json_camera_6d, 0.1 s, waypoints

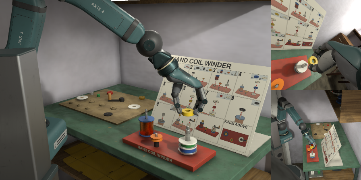R 160 60 925, 3 96 29, 100 -2 -6, 30, tips 16 23 124, 24 68 125, 7 69 125. Base. Camera 495, -4 -96 -29
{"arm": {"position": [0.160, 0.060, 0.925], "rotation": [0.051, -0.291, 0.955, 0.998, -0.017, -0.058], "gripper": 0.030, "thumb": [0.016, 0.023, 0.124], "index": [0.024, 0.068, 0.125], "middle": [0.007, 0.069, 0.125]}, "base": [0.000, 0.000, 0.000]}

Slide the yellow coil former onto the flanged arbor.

{"arm": {"position": [0.163, 0.092, 0.934], "rotation": [0.042, -0.290, 0.956, 0.999, -0.021, -0.050], "gripper": 0.016, "thumb": [0.016, 0.039, 0.120], "index": [0.023, 0.060, 0.123], "middle": [0.006, 0.062, 0.124]}, "base": [0.000, 0.000, 0.000]}
